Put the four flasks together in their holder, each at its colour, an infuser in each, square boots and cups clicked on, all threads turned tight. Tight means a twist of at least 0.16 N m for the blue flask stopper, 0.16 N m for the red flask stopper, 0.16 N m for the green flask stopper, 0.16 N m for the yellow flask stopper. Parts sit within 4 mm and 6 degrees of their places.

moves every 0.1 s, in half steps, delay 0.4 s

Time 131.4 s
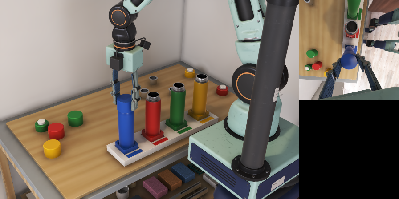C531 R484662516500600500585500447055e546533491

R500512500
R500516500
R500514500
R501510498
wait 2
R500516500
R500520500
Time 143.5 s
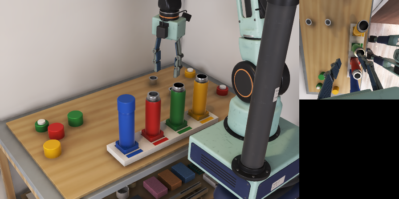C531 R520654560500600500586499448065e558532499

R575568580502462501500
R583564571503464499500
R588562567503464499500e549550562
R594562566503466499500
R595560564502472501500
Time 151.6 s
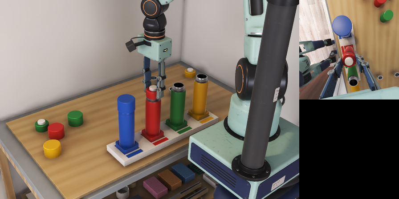C531 R506661533500600499440501580047e564532502

R499504502501614498500
R499504502501614498500
R499504502501614498500
R499504502501614498500
R499504502501614498500
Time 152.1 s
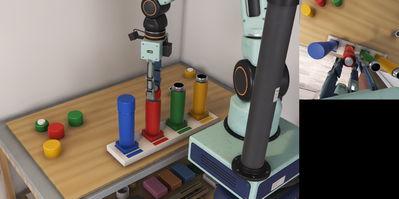C531 R506661533500600499541501591047e560531497

R500504500501614498500
R500504500501614498500
R502504501501614498500
R502504501498612499500
R500504500498614499500
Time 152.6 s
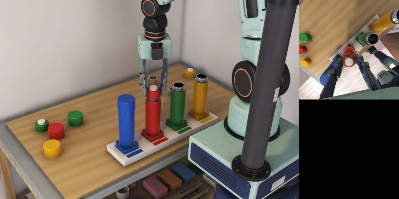C531 R506661533500600499600500508047e557530494

R500504500499614497500
R498504499498614499500
R500504500498612499500
R501504498498606499500e496502502
R499504497498566499500
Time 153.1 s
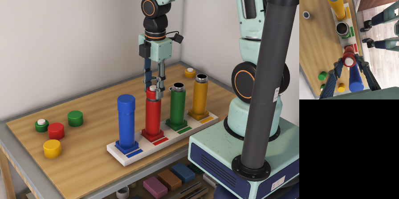C531 R506661533500600500555500417047e555530491

R501504498498524499500
hold
hold
R500504500498484499510
R498504499498462499500
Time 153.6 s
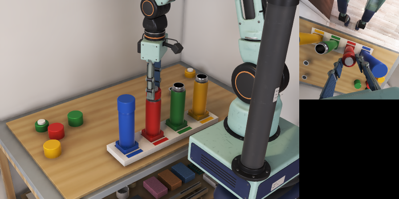C531 R506661533500600500467500406047e554530490

R500504500498430499500
R500500500499404502500
R500498500499394502500
R501500498500392500500
R500500500500392500500
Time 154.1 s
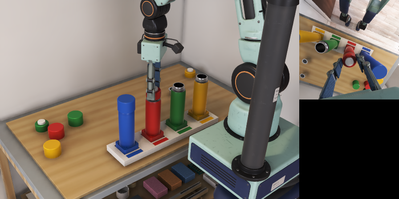C531 R506662533501600500479500402056e554530491

R500500500500390500500
R500500500500390500500
R500500500500392500500
R500500500500394500500e511502513
R500500500500392500500
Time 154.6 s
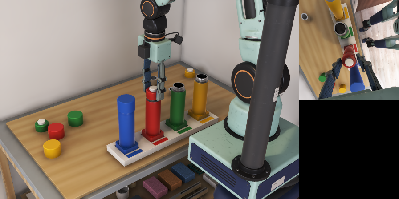C531 R506662533500600499569499427057e555530492

R500500500500392500500
R500500500500392500500
R500500500500392500500
R500500500498392499500
R500500500498392499500
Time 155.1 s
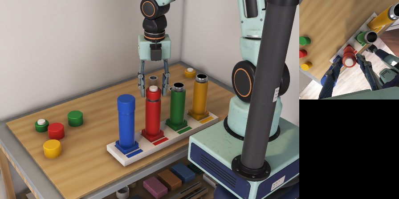C531 R506662533500600499598500522057e558531495

R500500500500390500500e516504516
R500500500500392500500
R500500500500392500500
R498500499499392502500
R500500500499392502500
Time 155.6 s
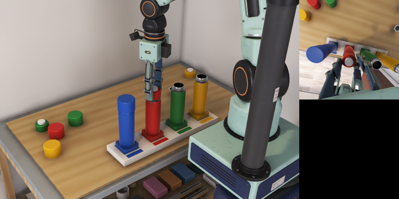C531 R506662533501600499531501595057e560531498

R502500501500394500500
R500500500500392500500e523508528
R500500500500392500500
R500500500500398500500
R500500500500436500500
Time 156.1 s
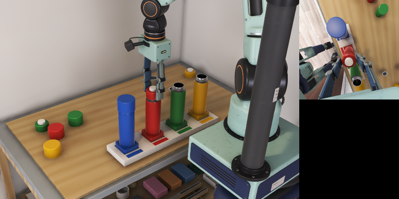C531 R506661533500600499435500576057e564532502

hold
hold
hold
R500500500500518500486
R500500500500540500500
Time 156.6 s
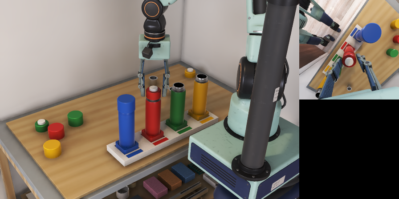C531 R506661533500600499400500498057e570535509

R498500499500570500500
R500500500500596500500
R500500500500606500500
R498500499500608500494
R498500499500608500500
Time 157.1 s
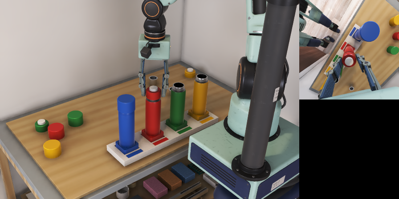C531 R506661533500600499401500511048e569534507

R499500502500606500500
R499502502500608500500
R499502502500610500500
R500502500500610500500
R500502500500608500500
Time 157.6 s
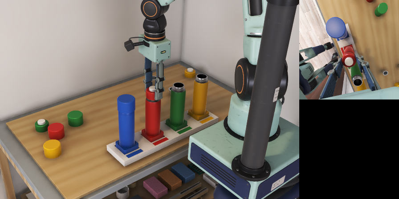C531 R506661533500600499453501588047e563532501

R499502502500608500500
R499500502500608500500
R499502502500606500500
R500502500502608501500
R502502501502608501500
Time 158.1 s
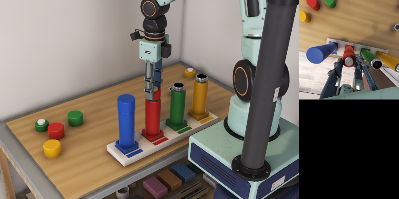C531 R506662533500600499552501585047e559531497

R502502501500608500500
R499502502500608500500
R500502500500608500500
R500502500500608500500
R500502500500606500500
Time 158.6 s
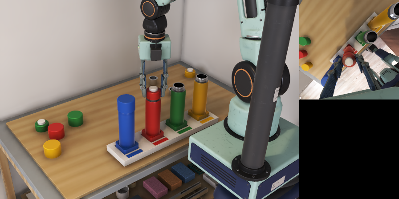C531 R506662533500600499600500500047e557531494

R500502500500608500500
R500502500500608500500
R500502500500608500500
R500502500500602500500
R500500500500562500500
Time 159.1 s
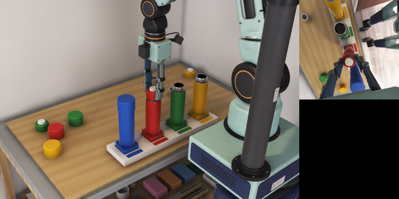C531 R506662533500600499552499414047e554530492

R500500500500522500500
hold
hold
R500500500500482500510e506500506
R500500500500460500500
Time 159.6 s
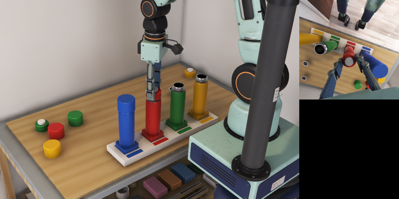C531 R506662533501600499467500406047e553530490

R499500502500430500500
R500500500500404500500
R500500500500392500500
R500500500500392500500
R500500500500392500500
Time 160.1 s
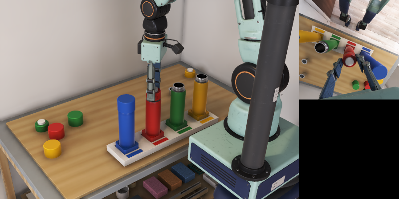C531 R507662533501600499479500402056e554530491

R500500500500392500500
R500500500500394500500
R500500500498392499500e512502514
R500500500498390499500
R502500501500392500500
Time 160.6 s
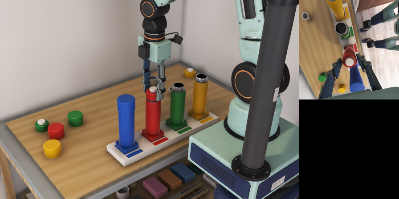C531 R506662533501600500570499429057e555531492

R500500500500392500500
R500500500500392500500
R500502500500392500500
R500502500498392499500
R500500500498394499500e514504520
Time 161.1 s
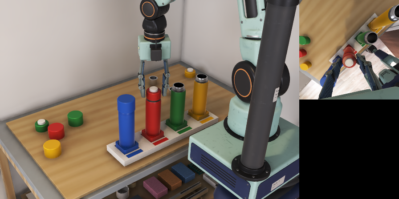C531 R506662533501600500597499523057e557531495

R500500500500392500500
R502500501500390500500
R500500500500392500500
R500500500500392500500
R500500500500392500500
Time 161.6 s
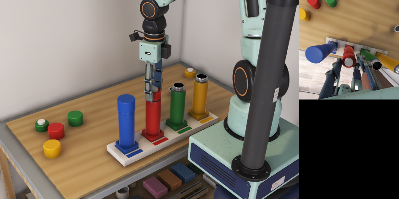C531 R506662533501600499531500595057e560532498

R500500500498392499500e521508527
R500500500498392499500
R500500500499394502500
R498500499499398502500
R500500500500436500500
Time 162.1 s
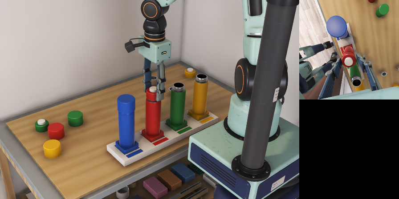C531 R506662533500600500434500575057e564532502

hold
hold
hold
R500500500500518500486
R500502500500540500500
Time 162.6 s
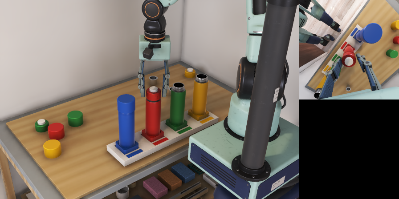C531 R506662533499600499400499496057e569535509

R500502500500570500500
R502500501500596500500
R500500500500606500500
R500500500500608500500
R500500500500608500494
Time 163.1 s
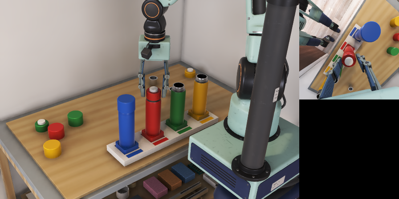C531 R506662533499600499400500509051e568534508

R500500500500610500500
R500500500500608500500
R500500500500608500500
R498500499500610500500
R498500499500608500500
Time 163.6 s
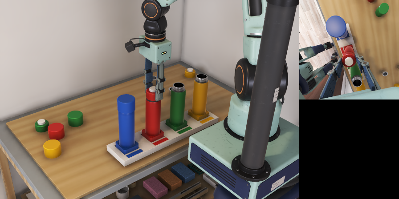C531 R506662533500600499452501588047e563532501

R500500500500608500500
R500500500500608500500
R500500500500610500500
R498500499500610500500
R498500499500608500500
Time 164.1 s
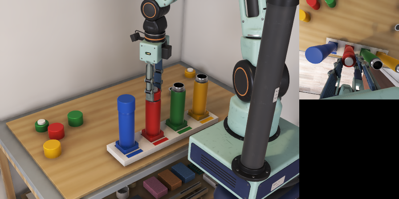C531 R506663533500600499551501586047e559531497

R500500500500610500500
R500500500500608500500
R499500502500608500500
R499500502500610500500
R499500502500610500500
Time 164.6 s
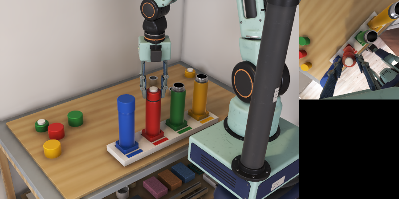C531 R506663533501600499600499500047e556531494

R500500500502610501500
R500500500503608499500
R499500502500608500500
R499500502500602500500e498500499
R500500500500562500500
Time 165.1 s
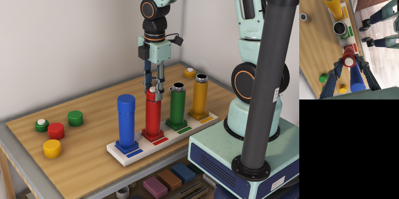C531 R506663533500600499551499414047e554531492

R500500500500520500500
R500498500500504500500
hold
R500498500500498500510
R500500500500482500500
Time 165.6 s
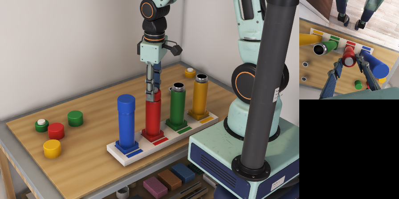C531 R506663533501600499466500406047e553531491

R500500500500462500500
R500500500500430500500
R500500500500402500500
R502500501500392500500
R500500500500388500500
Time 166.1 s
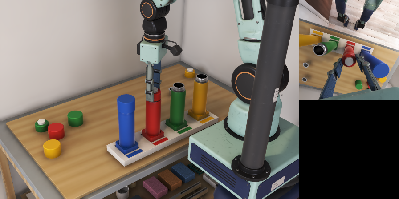C531 R506663533501600499469500405053e553531491

R500500500500388500500
R500500500500388500500
R500500500500390500500
R501500498498388499500e512500514
R501500498498388499500
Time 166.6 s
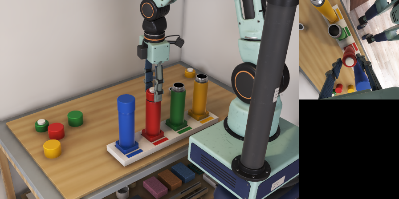C531 R506663533501600500553499415057e554531492

R500500500499390502500
R500500500499390502500
R500500500500390500500
R500500500500388500500
R500500500500388500500
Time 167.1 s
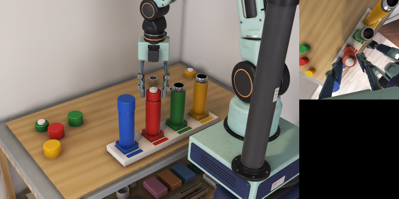C531 R506663533501600499600499506057e557531495

R502500501500388500500e515504518
R502500501500390500500
R500500500500390500500
R499500497500390500500
R500500500500390500500
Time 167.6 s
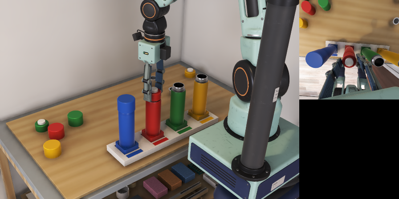C531 R506663533500600499544501590057e559531498

R502500501500388500500e522508525
R500500500500390500500
R500500500500390500500
R500502500500388500500
R500500500500396500500
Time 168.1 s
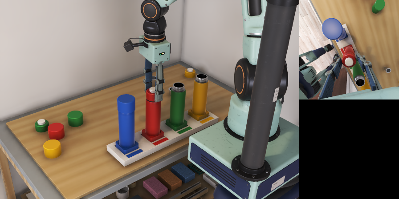C531 R506663533500600499443501582057e563532502

R500500500500438500500
R500500500500478500500
hold
hold
R500500500500518500486
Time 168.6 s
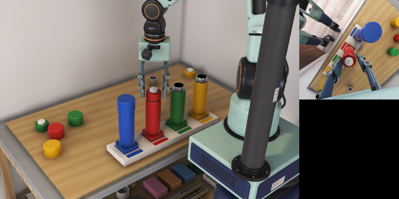C531 R506662533500600500400500494057e569535510

R500500500500540500500
R500500500500570500500
R501500498500596500500
R500502500500608500500
R500502500500612500500
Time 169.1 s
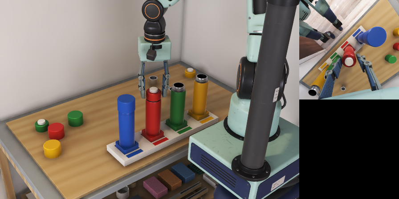C531 R506662533500600500401500489057e570535510

R500500500500610500494
R500502500500608500500
R498502499500610500500
R498502499500610500500
R500502500500610500500
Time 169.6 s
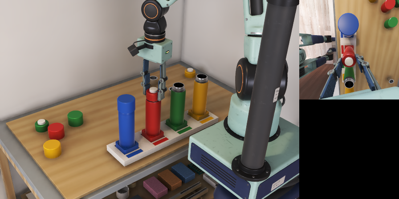C531 R506663533500600499428500569047e564533503

R500502500500608500500
R500502500500610500500
R500502500500610500500
R500502500500608500500
R500502500500610500500
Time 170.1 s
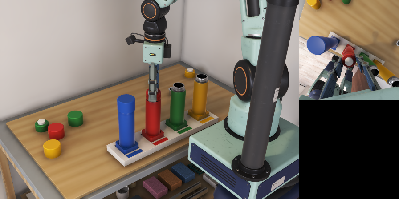C531 R506663533500600499524501597047e560532498

R500502500500610500500
R500502500500610500500
R500502500500610500500
R500502500500608500500
R502502501500610500500
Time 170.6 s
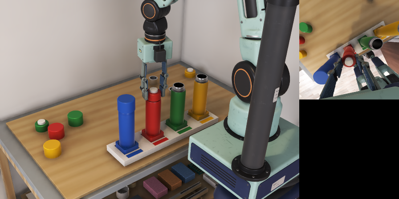C531 R506663533500600499596500528047e557531495

R502502501500610500500
R500502500500612500500
R500502500500610500500
R500502500500610500500
R500502500500604500500
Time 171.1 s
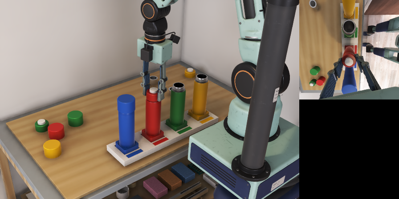C531 R506663533500600500573500432047e554531492

R500502500500566500500
hold
R500502500500506500500
hold
R500500500500502500525
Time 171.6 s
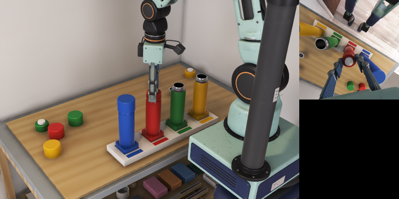C531 R506663533500600500480500402048e552531490

hold
hold
hold
hold
hold
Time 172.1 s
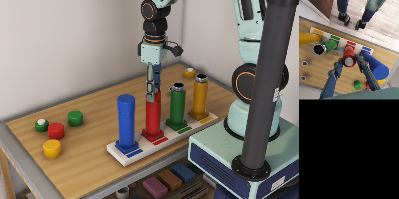C531 R506664533500600500470500405049e552531490

R500496500
R500476500500498500500
R497452501500494500500
R483440509500482500500
R463444520500468500500
R434474535498454499500e473512537
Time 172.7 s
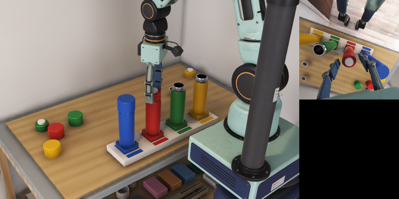C531 R506663533500600500469500405072e552531490

R412506545498442499500
R402532551500432500500
R399546544502424501500
R400554531502422501500
R399558516502418501500
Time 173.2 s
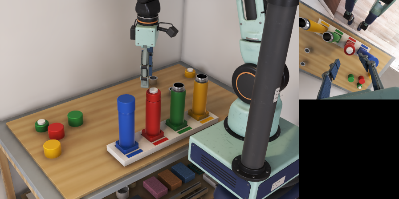C531 R498651537500600500492500400072e553530490

R403562498501418503500
R405564480501416503500e444562543
R403564475501416503500
R402562476501420503500
R400562480501422503500
